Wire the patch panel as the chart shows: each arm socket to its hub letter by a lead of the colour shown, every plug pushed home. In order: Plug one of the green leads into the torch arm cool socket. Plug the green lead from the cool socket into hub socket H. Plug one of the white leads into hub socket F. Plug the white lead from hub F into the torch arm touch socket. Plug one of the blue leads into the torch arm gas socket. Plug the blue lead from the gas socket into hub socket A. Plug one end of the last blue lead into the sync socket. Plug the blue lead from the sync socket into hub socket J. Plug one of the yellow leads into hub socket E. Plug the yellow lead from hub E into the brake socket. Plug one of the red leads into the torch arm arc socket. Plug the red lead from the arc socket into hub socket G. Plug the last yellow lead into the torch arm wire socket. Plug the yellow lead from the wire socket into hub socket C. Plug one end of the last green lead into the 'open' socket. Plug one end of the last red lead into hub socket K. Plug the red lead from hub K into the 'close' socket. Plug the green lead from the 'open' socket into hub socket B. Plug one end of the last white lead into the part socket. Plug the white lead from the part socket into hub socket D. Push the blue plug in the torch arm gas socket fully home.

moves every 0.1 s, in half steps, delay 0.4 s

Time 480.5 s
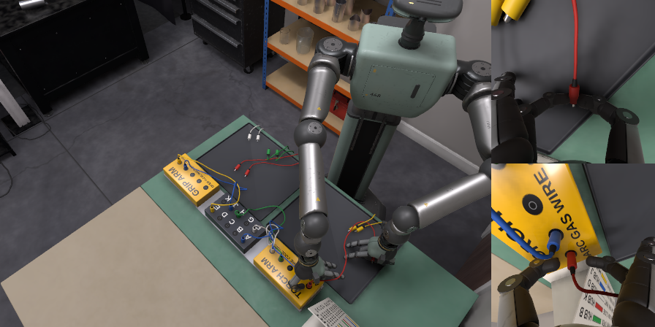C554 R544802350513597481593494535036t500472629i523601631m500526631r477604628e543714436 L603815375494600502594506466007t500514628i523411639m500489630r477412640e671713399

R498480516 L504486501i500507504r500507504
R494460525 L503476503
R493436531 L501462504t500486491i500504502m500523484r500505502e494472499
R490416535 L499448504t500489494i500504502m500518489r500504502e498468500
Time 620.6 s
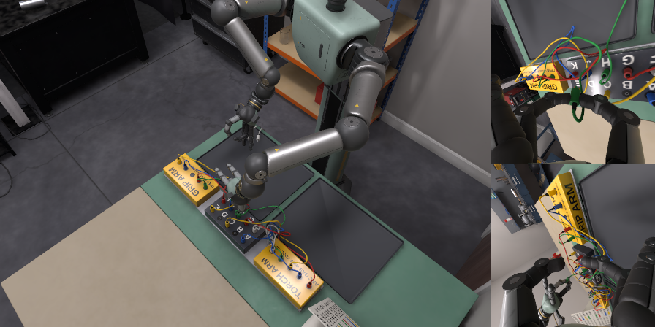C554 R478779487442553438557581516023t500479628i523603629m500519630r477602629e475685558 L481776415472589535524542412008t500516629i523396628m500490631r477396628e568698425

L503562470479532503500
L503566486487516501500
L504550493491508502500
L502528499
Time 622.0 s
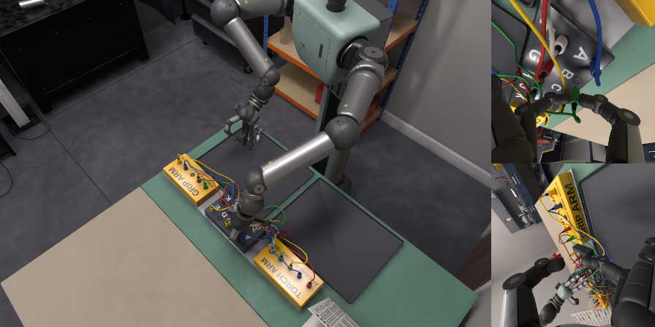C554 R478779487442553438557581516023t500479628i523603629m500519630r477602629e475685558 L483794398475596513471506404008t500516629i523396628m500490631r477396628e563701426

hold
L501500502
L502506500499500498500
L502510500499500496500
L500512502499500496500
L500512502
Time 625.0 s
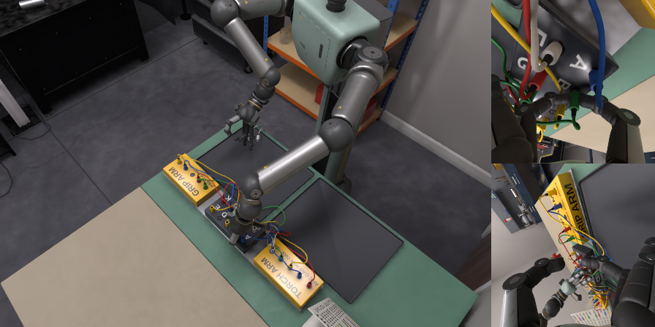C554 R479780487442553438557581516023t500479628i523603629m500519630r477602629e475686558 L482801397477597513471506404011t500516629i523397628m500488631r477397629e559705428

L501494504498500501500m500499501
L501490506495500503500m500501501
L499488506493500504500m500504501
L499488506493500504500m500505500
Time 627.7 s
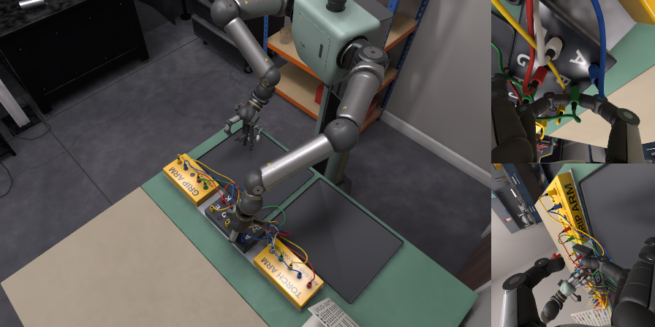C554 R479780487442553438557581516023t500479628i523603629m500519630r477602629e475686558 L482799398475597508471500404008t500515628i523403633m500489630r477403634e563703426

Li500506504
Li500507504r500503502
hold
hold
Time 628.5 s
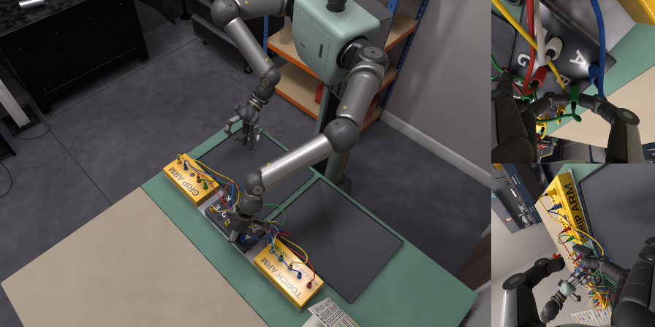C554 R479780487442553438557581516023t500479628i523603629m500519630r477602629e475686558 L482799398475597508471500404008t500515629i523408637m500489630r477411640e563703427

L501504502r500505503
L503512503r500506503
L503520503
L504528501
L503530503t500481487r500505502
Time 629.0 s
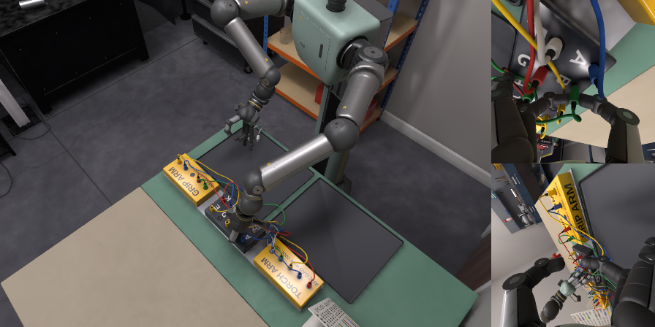C554 R479780487442553438557581516023t500479628i523603629m500519630r477602629e475686558 L482799398475597508471501404008t500515629i523409638m500489630r477414641e563703427

L503530503
L505522503
L505510503
L505504503
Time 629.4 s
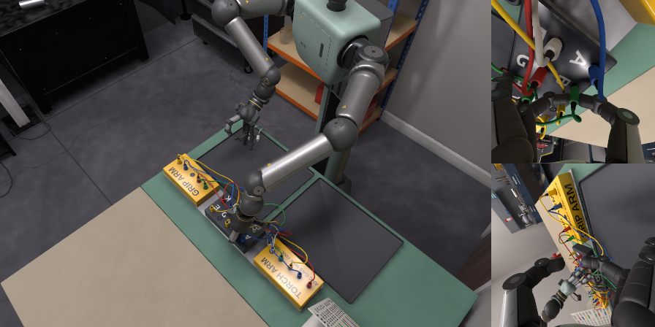C554 R479779488442552438556581516023t500479628i523603629m500519630r477602629e475686558 L482800398475596509471501404008t500515628i523409637m500489630r477417643e562704427

L503502503
hold
hold
hold
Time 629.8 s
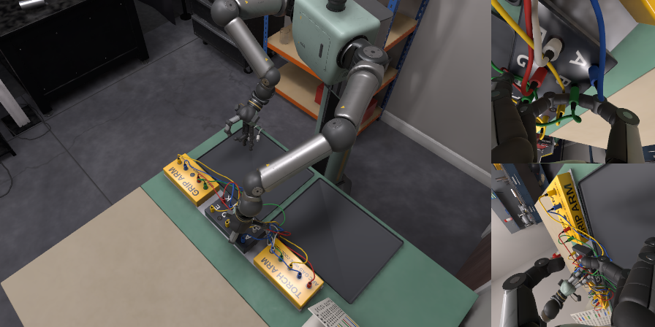C554 R478780487442553438557581516023t500479628i523603629m500519630r477602629e475686558 L482800398476597509471502404008t500515628i523409638m500490630r477418643e562704427

L503512503503500503500
L504520501507500504500
L504528501
L503532503
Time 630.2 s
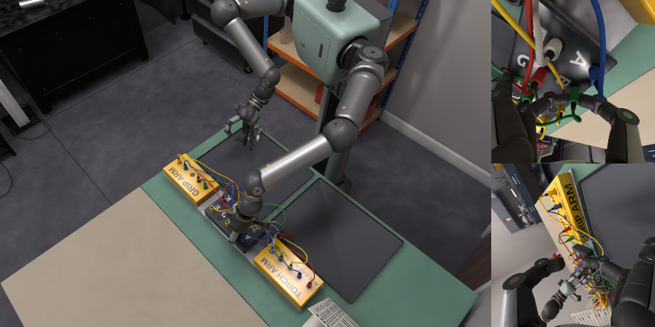C554 R479780487442553438557581516023t500479628i523603629m500519630r477602629e475686558 L482800398475597509471502404008t500515629i523409638m500490630r477419643e562704427

L503532503
L503528503498500500500
L505514503
L505500503
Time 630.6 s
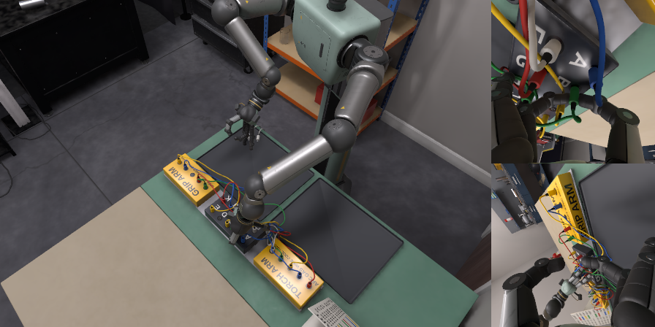C554 R479779488442552438556581516023t500479628i523603629m500519630r477602629e475686558 L482801397474595514471506404008t500515628i523409638m500489630r477418643e561706428

L505498503
hold
hold
hold
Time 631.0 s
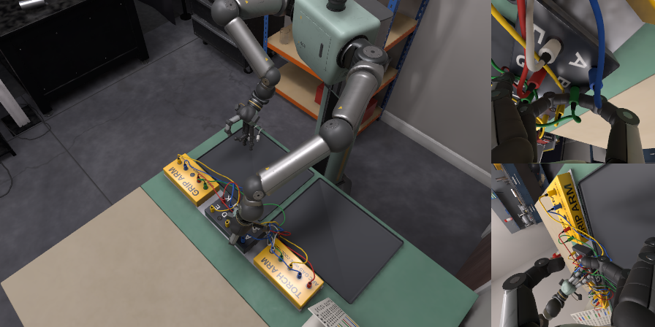C554 R479780487442553438557581516023t500479628i523603629m500519630r477602629e475686558 L482801397475596515471507405008t500515629i523410638m500489631r477418643e560706428

R509506513520486509500 L503498503r500504502
R520514521543472519500 Lt500487491i500502501m500519485r500497499
R526520527556460524500e520456494 Lt500500499i500493496m500501496r500486492
R531526532566450524500 L503500503t500511501i500491493m500486500r500486491
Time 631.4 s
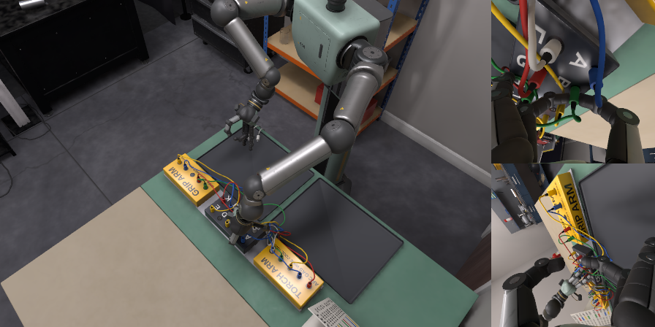C554 R479780487442553438557581516023t500479628i523603629m500519630r477602629e475686558 L482800398474596514471506404008t500515629i523410638m500490631r477418643e561705427

R531526534569444523500 Lt500514501i500489492m500484500r500486490
R531526534567440520500 L503496503t500514502m500484501r500489491
R531526532564436517500 L503490503t500507501i500496496m500490500r500493494
R529526532562432515500e498492508 L506484501t500502500i500496497r500497497
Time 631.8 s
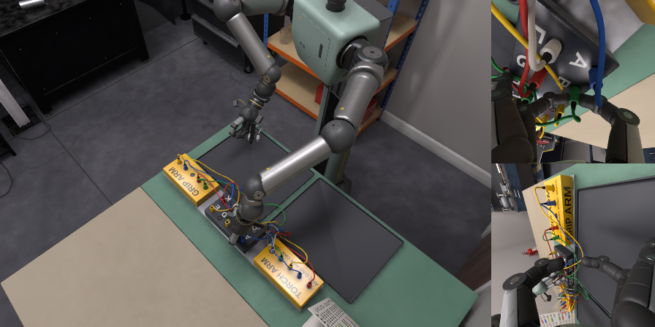C554 R484785493450567446532573561023t500479628i523603629m500519630r477602629e480677557 L482801397474596514471506404013t500517629i523403634m500487630r477408637e562705427

R529526532559428510500e487504513 L515466499t500499499m500501500
R529526532556426505500 L523444497
R529524532551424502500 L530420497i500499499m500503500
R531526532549420500500e496510499 L530412495
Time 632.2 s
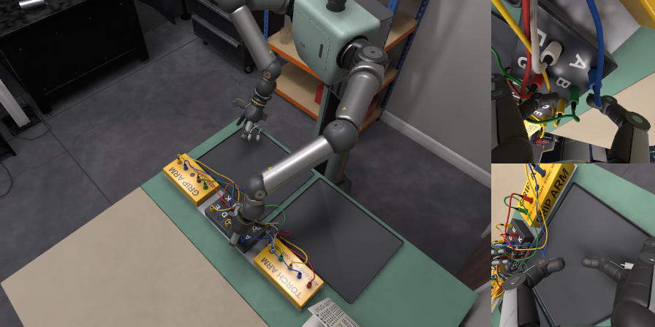C554 R491791500461584462485535592023t500479628i523603629m500519630r477602629e482672557 L483799397474596513471505404040t500529630i523400632m500471630r477398629e563704426

R531526532544420496500e487522503 L519442498
R527526531539420491500 L505480503
R522524528534426488500
R522520522528438488500e500516490
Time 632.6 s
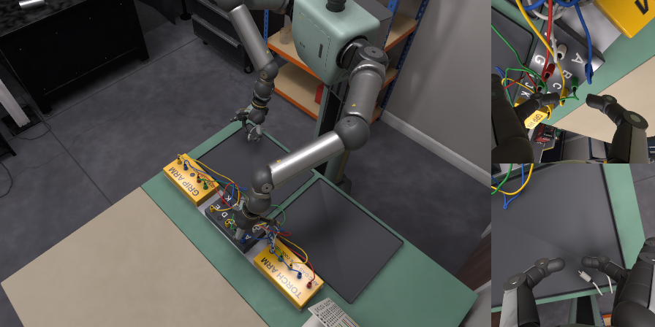C554 R497797507477595480434500575023t500479628i523603629m500519630r477602629e481672558 L488784396473596513471505404036t500528629i523397629m500474630r477398629e571696424

R519514517519454490500e491526496
R513508513512470493500e490522498
R506502510505486497500
R503500505
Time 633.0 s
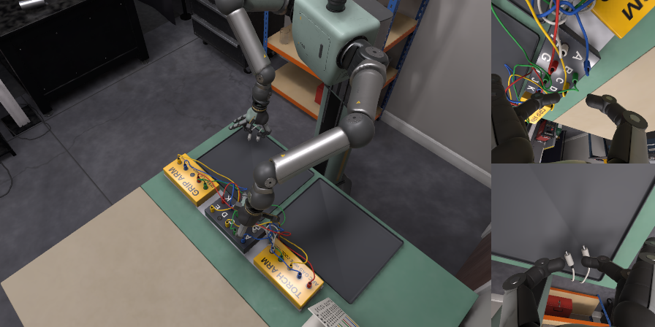C554 R503803512491600496404493527023t500479628i523603629m500519630r477602629e480675557 L489782395474596513471505404036t500528629i523397629m500474630r477398629e571695424

R501500502500500500500 L501498502
hold
hold
hold
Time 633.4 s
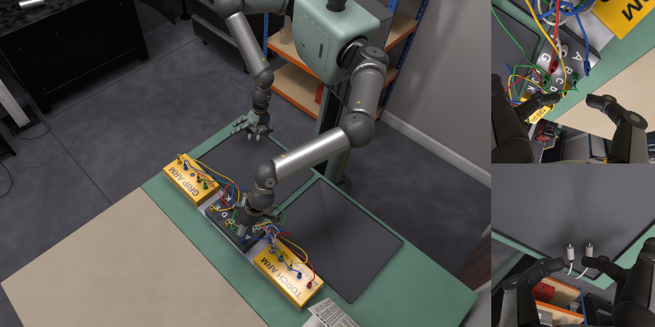C554 R505804514495600501401495513023t500479628i523603629m500519630r477602629e479678557 L489782396474596513471505404036t500528629i523397629m500474630r477398629e572695424

R503508505500492500500
R502518509500484500500
R504526509500478500500e493528496
R502530511500476500500e483540502
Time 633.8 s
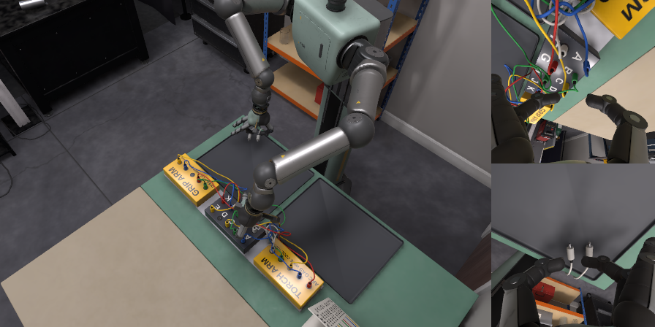C554 R505804514495600501401495513023t500479628i523603629m500519630r477602629e479678557 L489782395474596513471505404036t500528629i523397629m500474630r477398629e571695424

R502536509500482500500e486544499
R501538506500488500500e488546497
R501534504e487542501
R501526502e489540502
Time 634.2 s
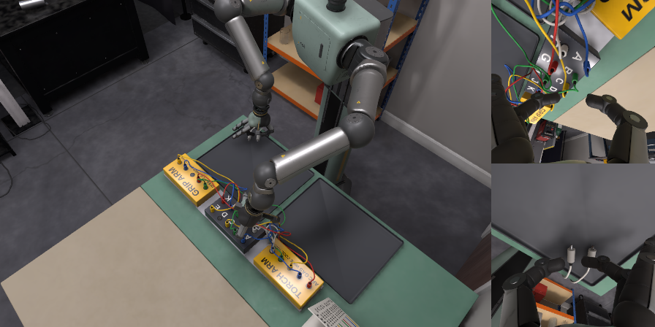C554 R505809515495600500400495498023t500479628i523603629m500519630r477602629e478683556 L489782395474596513471505404036t500528629i523397629m500474630r477398629e572695424

R501516502
Rt500498502
Rt500499502m500497500
Rt500501501i500497503m500493498r500495504
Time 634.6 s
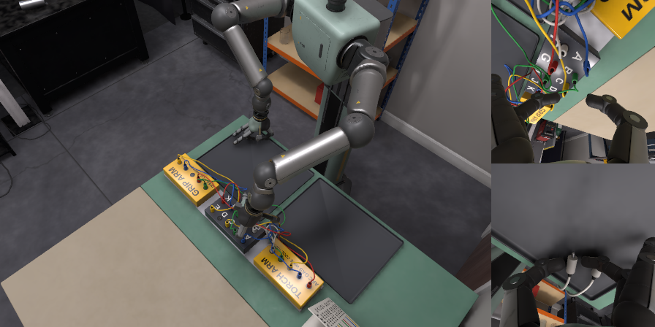C554 R506816515495600500400495493021t500480627i523603629m500519630r477602629e475692556 L489782395474596513471505404036t500528629i523397629m500474630r477398629e572695424

Rt500505499i500494505m500488495r500494505
R499504506t500511496i500493506m500481489r500494505
R498502508t500515494i500494505m500478485r500494505
Ri500494505m500480487r500494505
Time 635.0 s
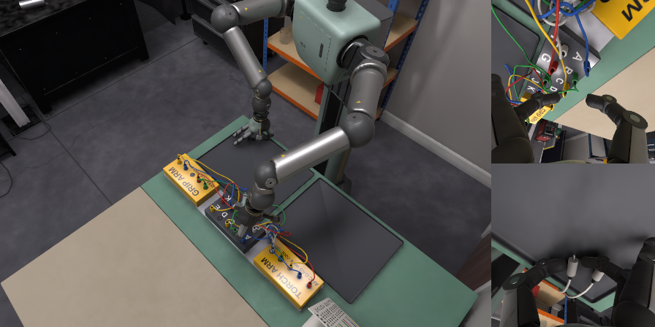C554 R506817515496600500400496493017t500481626i523602630m500516629r477601630e475692556 L489782395474596513471505404036t500528629i523397629m500474630r477398629e571695424

R500504508t500515493i500493505m500479487r500493505
Rt500515493i500493505m500477486
R501506506t500515493i500493505r500493505
Rm500476484
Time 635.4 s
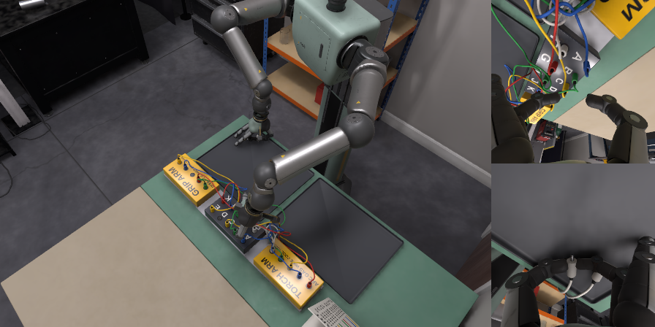C554 R506817516495600500400495493007t500486625i523597634m500510627r477596634e475692556 L489782395474596513471505404036t500528629i523397629m500474630r477398629e571695424

R501506506
hold
Ri500493505r500493504
hold
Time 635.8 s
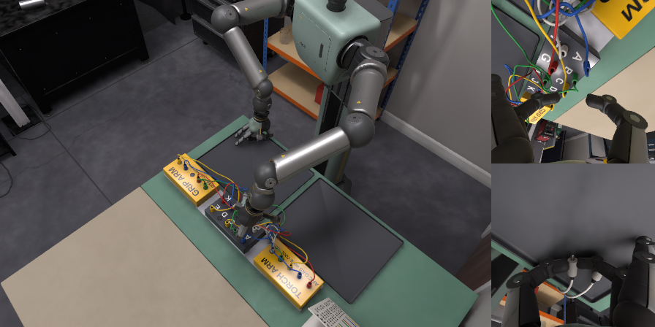C554 R506817516494600500400494493007t500486625i523595636m500511628r477594636e475692556 L489782395474596513471505404036t500528629i523397629m500474630r477398629e571695424

Ri500494504r500493504
hold
hold
hold
Ri500493504r500493504
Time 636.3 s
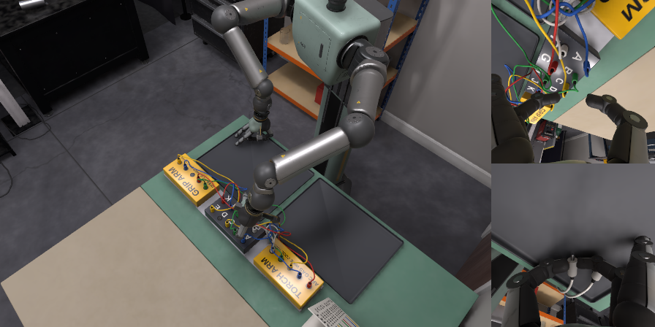C554 R506817516493600500400493493007t500486626i523594637m500511628r477593637e475692556 L489782395474596513471505404036t500528629i523397629m500474630r477398629e571695424

hold
R501502504
R503498505
R503488505t500515491i500493504r500493504
R503476505
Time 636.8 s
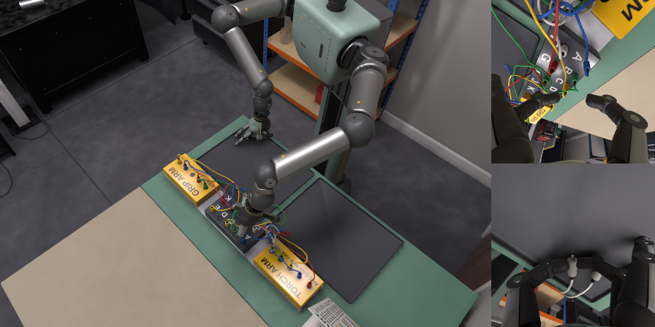C554 R505817516493600500401493493007t500486626i523593637m500511628r477592637e475692556 L489782395474596513471505404036t500528629i523397629m500474630r477398629e571695424

R503460503t500514492i500493504m500478485r500494504
R501446502t500510494i500493504m500482489r500494503
R496452499494512499500t500507497i500493504m500487493r500493503
R492466490482532498500t500506497i500493503m500489494r500493503
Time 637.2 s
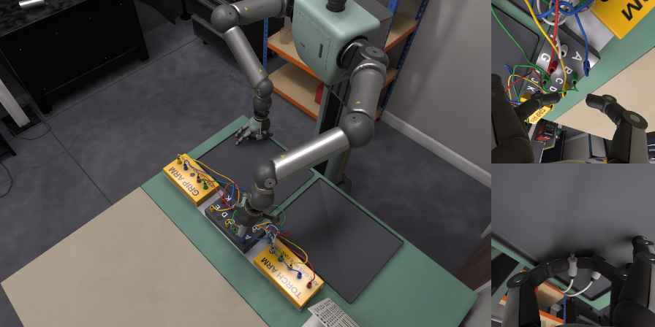C554 R505815516494600500400494493007t500487626i523588640m500511629r477587640e475690557 L489782395474596513471505404036t500528629i523397629m500474630r477398629e571695424

R486476480473550493500t500506497i500495502r500496502 L500496518497510503500
R479476474466562488500 L500492543493532511500
R479474474463570483500 L505488567488554518500
R480474473462572479500 L507484584482568522500
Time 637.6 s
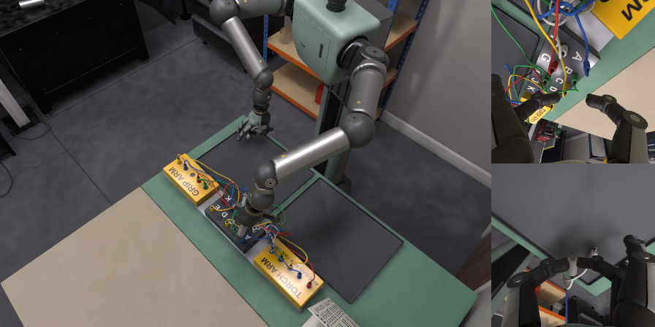C554 R505805515495600497400495500007t500486627i523580644m500511630r477580644e472684563 L489782395474596513471505404036t500528629i523397629m500474630r477398629e572695424

R480474471463570475500t500507496i500501500m500487492r500501500e464530572 L507484592479574526500e558492491
R480474471462568470500t500509495m500484490e468536573 L504484594479576528500e548492495
R478474470461566464500m500485491r500500501 L504484596477576529500
R478474470464562461500m500485490r500499500 L502484595474574531500
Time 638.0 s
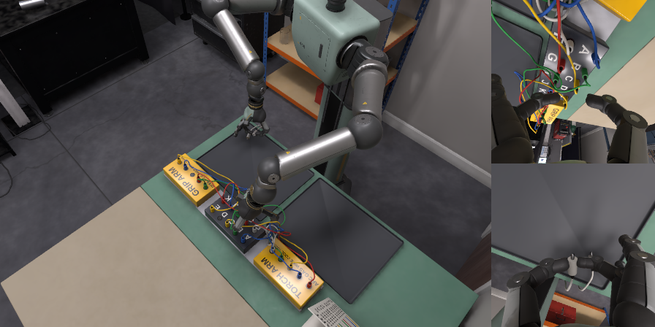C554 R501800509498596473412511547008t500486627i523577645m500511630r477577645e463689578 L489780406469594515444495417036t500528629i523397629m500474630r477398629e582694421

R478476470464560454500t500511494m500482488r500499500 L501484597470574530500
R480478471465558450500t500512493m500480486 L504484594470572532500
R478478470464556446500t500514491m500477483r500501500 L504484594467572533500
R481480469464550444500t500515490m500475481e502568562 L504484594465568533500e514498501
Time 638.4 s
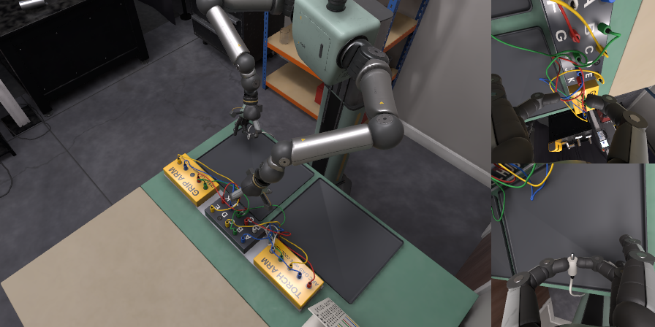C554 R496794501500586448453545576007t500486627i523578645m500511630r477578645e457698595 L490777426459589519413467464036t500528629i523397629m500474630r477398629e594693420

R482482473468544445500 L502486593465568535500e510494500
R485484476471536450500t500517490m500474481 L502486593463566534500e502502500
R488486481477526459500 L504492594461564536500e494508501
R491490487484518472500 L504504594458564537500
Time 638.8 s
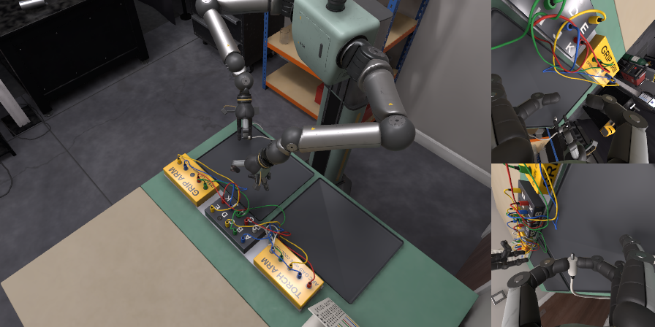C554 R491789493502569427510572569007t500487627i523578645m500511629r477578645e456713610 L490774446449583523420445523036t500528629i523397629m500474630r477398629e599693420

R496492493490510483500t500515490m500475482r500499500 L504514587459558535500
R500498500496504493500t500512493i500497501m500479487r500497501 L503518575464548530500e482530496
Rt500508495i500496501m500484491r500496501 L502516562471538526500
Rt500507496i500497501m500486492r500498501 L502512544479526518500
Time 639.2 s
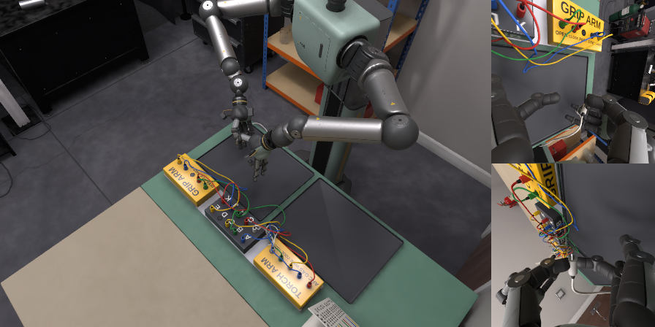C554 R488785487504553415551572547006t500487627i523578645m500511630r477578645e457723616 L490772467441576528461443572036t500528629i523397629m500474630r477398629e599694420

Ri500501500r500501500 L502506525487516511500
Ri500502499
hold
L501498502
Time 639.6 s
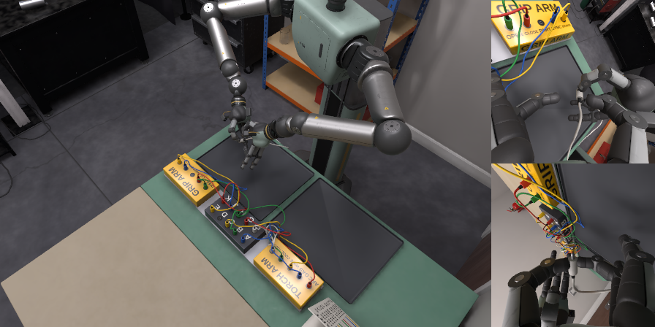C554 R487785487504550413556571543007t500487627i523574646m500511630r477574646e457724617 L490776482435570530500460592036t500528629i523397629m500474630r477398629e595699419

Ri500502499r500501499
hold
hold
R500498500 L502500500
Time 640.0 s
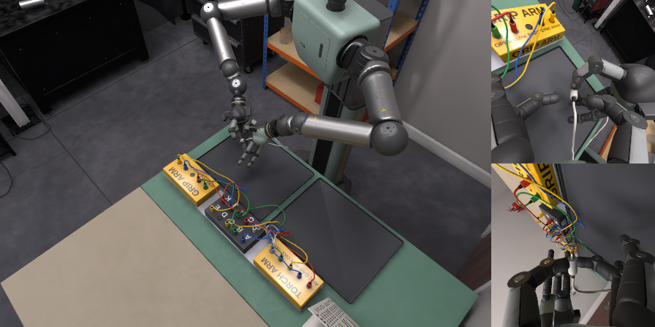C554 R487785487504550413556571543007t500486628i523576646m500511630r477576646e457724617 L490776484434569531506463593036t500528629i523397629m500474630r477398629e595700419

hold
L502498500
hold
hold
hold
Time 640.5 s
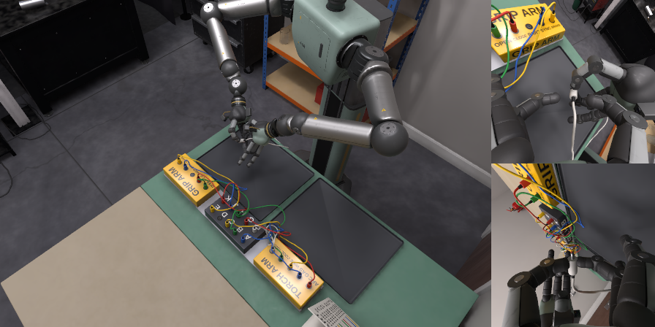C554 R487785486504550413556571543007t500486628i523577645m500511630r477577645e457724617 L490776484434569531506463593036t500528629i523397629m500474630r477398629e595700419

L496514507500502498500t500499500m500501500
L491530512501504496500t500496500m500505500
L490530514501504496500
L493522513500504498500t500496500m500505501
L495514511t500497500m500505501
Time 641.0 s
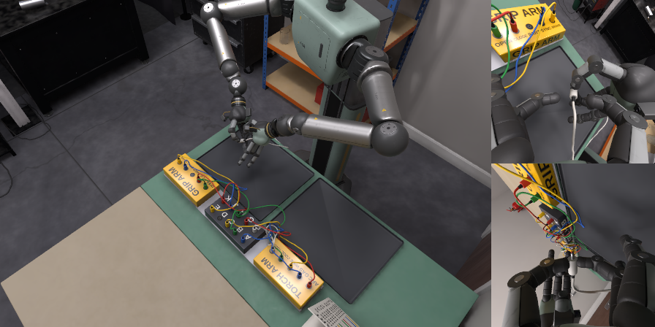C554 R487785486504550413556571543007t500486628i523577645m500511630r477577645e457724617 L490777484435569531506463593036t500528629i523397629m500474630r477398629e594700419

L499508506t500497500m500505500
Lt500497500m500506500
Lt500496499m500506499
Lt500496500m500505500
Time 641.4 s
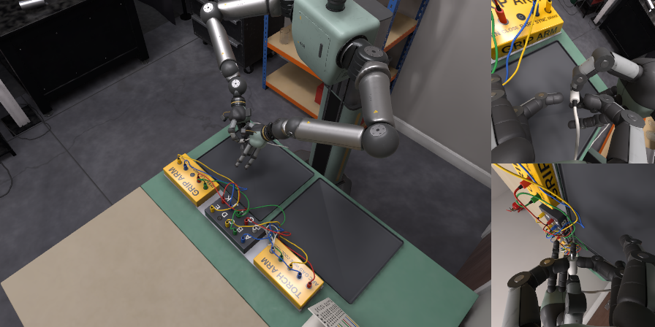C554 R487785486504550413556571543007t500486628i523577645m500511630r477577645e457724617 L488783486437570534508462592026t500524629i523397629m500480631r477398629e589702420

Lt500496500m500505500
Lt500496500m500505500
Lt500495499m500505500
Lt500497498m500505497
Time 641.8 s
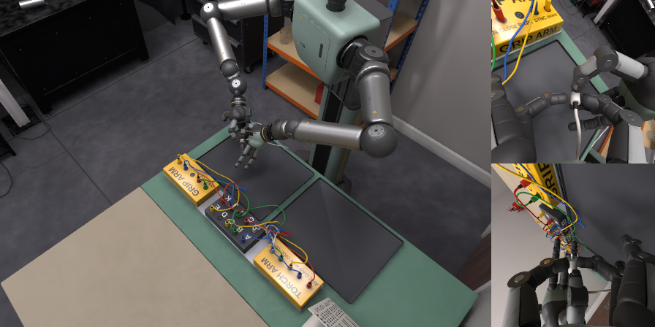C554 R487785486504550413556571543007t500486628i523577645m500511630r477577645e457724617 L488784486437570534508462592016t500520629i523397629m500487631r477398629e589702420

Lt500491493i500505504m500515489r500502502
Lt500484489i500506505m500524480r500504503
Lt500483488i500506505m500526479r500506505
L501498502t500482489i500506505m500527479r500506505
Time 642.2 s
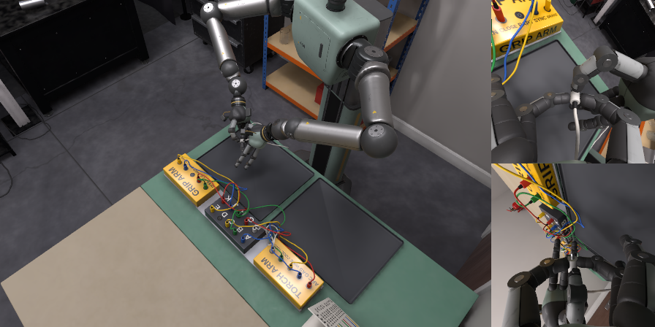C554 R487785486504550413556571543007t500486628i523577645m500511630r477577645e457724617 L488784486437570534508462592010t500517630i523397629m500490631r477398629e589702420

Li500506505m500528479r500506505
Rt500506497m500489494 Li500507505r500507505
Rt500502499m500496498 Li500507504m500528477r500507504
Rt500499500m500499500 Li500504503m500528477r500507504
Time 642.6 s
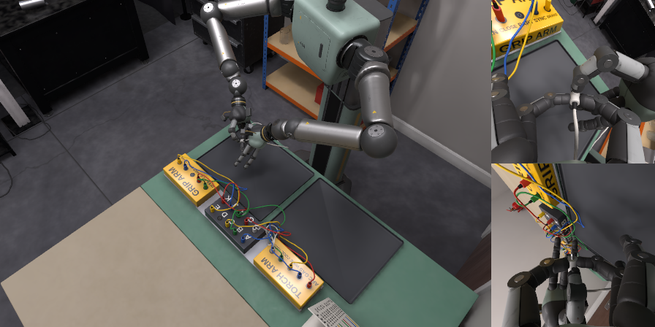C554 R487785486504550413556571543007t500486628i523577645m500511630r477577645e457724617 L488784486437570534508462592008t500516628i523404635m500490630r477403633e589702420

Rm500501500 Li500505503r500507504
Rt500499500
Li500502501r500505503
Rt500497500i500502499m500503500r500502499 Li500502501r500505503
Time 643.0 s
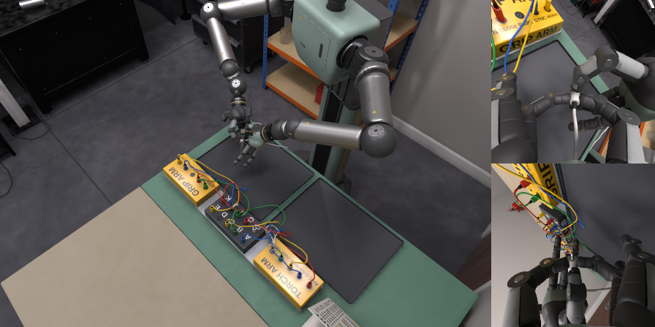C554 R487785487504550414556571543009t500486628i523577645m500512631r477577645e457724617 L488784486437570534508462592008t500516629i523412640m500490631r477411638e589702420

Rt500493501i500509495m500507500r500510495
Rt500493500i500514493m500507499r500514493 Li500502501r500505503
Rt500496501i500518489m500504500r500517490
Rt500499500i500514491m500501500r500515490
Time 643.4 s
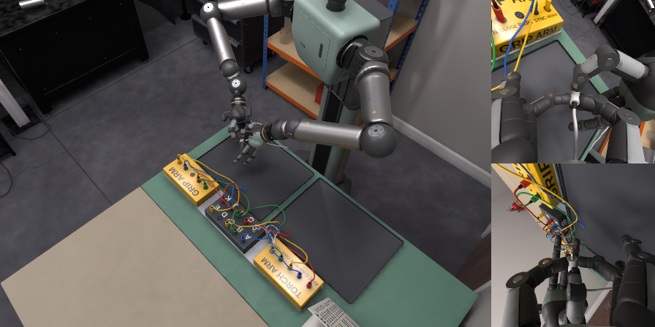C554 R487785487504550413556571543012t500484628i523578645m500514631r477577645e457724617 L488784486437570534508462592008t500516629i523415642m500490631r477418643e589702420

Ri500510492r500511492 Li500502501
Ri500506495r500506495
Ri500504497r500503497
hold
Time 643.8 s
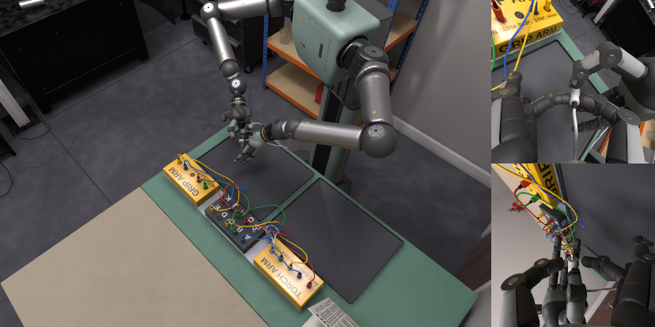C554 R487785486504550413556571543024t500478629i523596635m500520630r477596635e457724617 L488784487437570534508462592008t500516629i523417643m500490631r477422645e589702420

Rr500503497
R501498504
R500494510
R497490522
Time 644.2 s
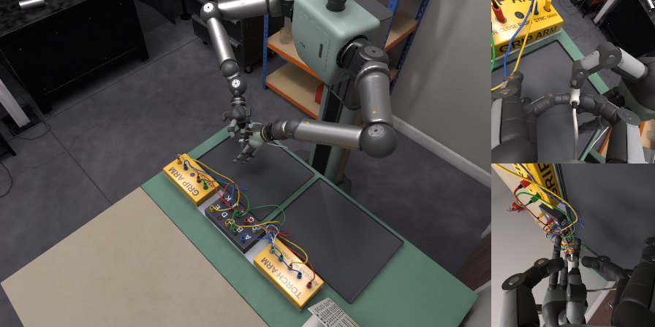C554 R487785486504550413556571543023t500479628i523603629m500520630r477599632e457724617 L488784486437570534508462592008t500516629i523418644m500490631r477422645e589702420

R490484541 L513492499
R484476558 L519486496502498499500
R478464567 L502486492511486490500
R472456567 L478490489522472478500e464480506
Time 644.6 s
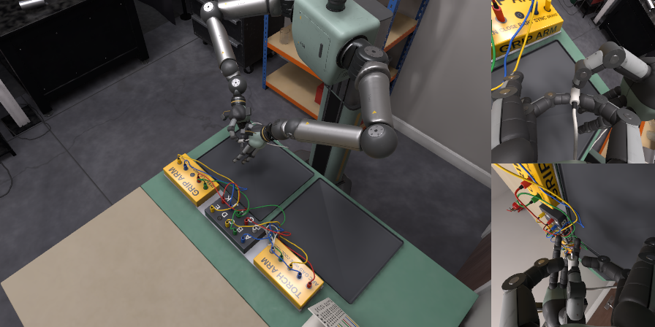C554 R487784489504550413556571543023t500479628i523602629m500520630r477600632e457723619 L488784486437570534508462592008t500516629i523418644m500490631r477422645e589702420

R473464553 L457494483530458470500
R479474538r500504496 L447496479533450465500
R489486520 L446494477536444463500
L448492475536442463500
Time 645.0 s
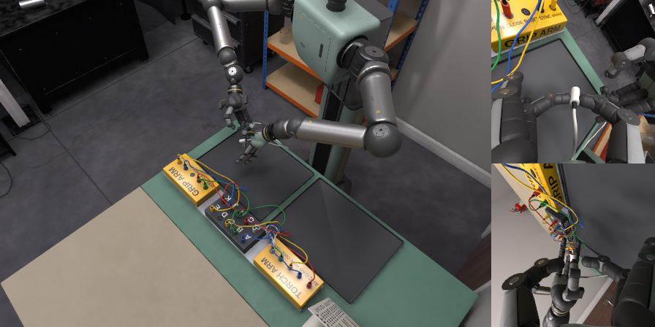C554 R482777502503550413556571543023t500479628i523602629m500520630r477600632e460717635 L488781484439572533494454589008t500516629i523418644m500490631r477422645e589700420

L448494475533440465500
L448496477531440464500e433486523
L449496480529440466500
L447494479526438467500
